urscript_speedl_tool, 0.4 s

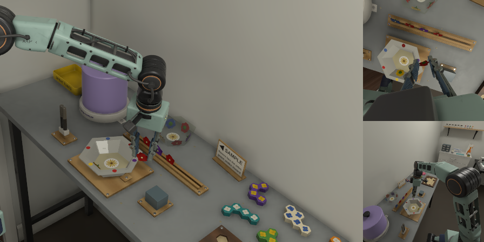R -14 830 984, -2 99 16, 97 6 -23, 32. Base. Camera 1724, 7 59 81, 99 -11 0

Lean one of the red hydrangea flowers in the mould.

speedl(in_tool([-0.068, -0.160, 0.020, 0.09, 0.30, -1.04]), a=5)
rq_move(197)
set_base([0.000, 0.000, 0.000])
